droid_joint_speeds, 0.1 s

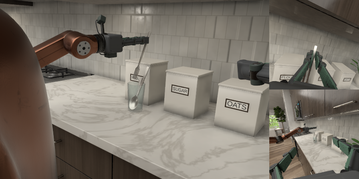R joints 27 31 31 142 92 -80 164, 504 -206 313, 52 85 -7, 84 -50 21, 138. L joints 46 54 -12 85 -130 24 10, 848 319 291, 97 -23 5, -23 -97 0, 9. Torso joints 366. Camera 91 -266 352, 75 61 -26, 64 -77 4

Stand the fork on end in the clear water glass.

[0.00, 0.00, 0.00, 0.00, 0.00, 0.00, 0.00, 0.00, -0.08, -0.11, 0.10, -0.07, -0.12, -0.18, -0.01, 1.00, 0.000]
